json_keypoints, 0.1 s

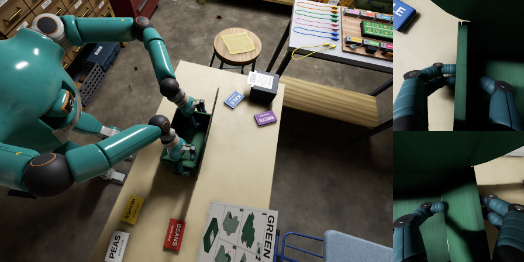R 666 -96 30, 47 -26 -84, -16 -96 21, 41, tips 0 -30 130, 12 28 131, -12 28 131. L 675 126 12, 56 -3 -83, -5 -100 0, 4, tips 0 11 128, 12 -10 130, -12 -10 130. Base. Camera 724 -275 769, -8 41 -91, 98 19 0
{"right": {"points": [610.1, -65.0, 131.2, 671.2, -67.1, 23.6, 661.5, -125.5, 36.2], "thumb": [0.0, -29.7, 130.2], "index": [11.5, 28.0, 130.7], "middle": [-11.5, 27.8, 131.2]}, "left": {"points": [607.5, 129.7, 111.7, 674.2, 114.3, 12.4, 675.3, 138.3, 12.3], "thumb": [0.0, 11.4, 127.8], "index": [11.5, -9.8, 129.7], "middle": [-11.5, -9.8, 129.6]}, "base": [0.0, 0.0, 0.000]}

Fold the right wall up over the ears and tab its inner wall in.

{"right": {"points": [610.5, -70.2, 126.6, 672.7, -71.5, 20.3, 664.4, -125.5, 30.6], "thumb": [0.0, -29.3, 129.2], "index": [11.5, 24.8, 130.7], "middle": [-11.5, 24.1, 130.2]}, "left": {"points": [606.7, 132.3, 88.6, 674.2, 119.7, -10.4, 675.1, 139.7, -10.3], "thumb": [0.0, -6.4, 115.7], "index": [11.5, 6.3, 120.4], "middle": [-11.5, 6.2, 120.6]}}
